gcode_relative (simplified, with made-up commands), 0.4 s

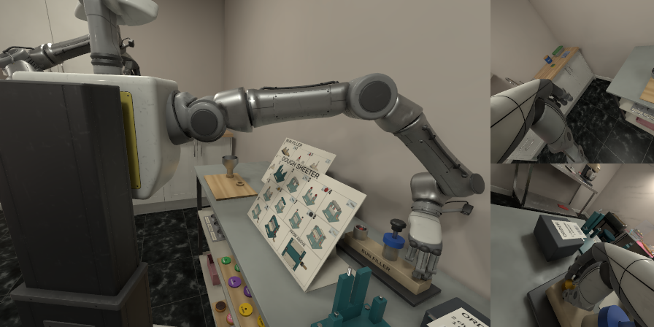R 19 -821 69, 0 0 -100, -86 51 0, 16, tips 16 34 134, 26 65 135, 6 67 135, -11 46 60. L 592 248 522, 0 0 -100, -100 0 0, 104, tips 9 10 133, 25 -112 135, 7 -113 135, -11 -113 131. Base. Camera -494 -376 491, 96 6 -29, 7 -100 4

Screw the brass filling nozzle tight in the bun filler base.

T1 G91 G1 X0.3 Y0.1 Z-0.1 A0.0 B-0.1 C-9.2 S1.1
T1 M100 (thumb) 0.5 1.5 -1.5
T1 M100 (index) 0.0 -1.0 -0.5
